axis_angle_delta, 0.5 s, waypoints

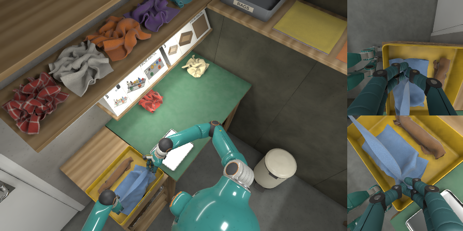R 419 -76 109, 16 39 -91, 80 -59 -11, 0, tips 0 -4 145, 12 6 149, -12 0 145. L 417 187 121, 4 0 -100, 100 0 4, 0, tips 0 6 146, 12 -1 147, -12 -2 147. Base. Camera 63 197 1422, 31 -41 -86, -78 -62 1

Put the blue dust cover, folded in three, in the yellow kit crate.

right position: 4.4 0.0 -4.0; rotation: -0.97 0.23 0.12 9.5; thumb: 0.0 1.8 -1.0; index: 0.0 -1.9 -1.0; middle: 0.0 -1.0 -0.5
left position: 5.0 0.0 -4.4; rotation: -0.04 1.00 0.00 8.3; gripper: 0.0; thumb: 0.0 -1.9 -1.0; index: 0.0 1.4 -0.7; middle: 0.0 1.4 -0.8
base: 0.0 0.0 0.0
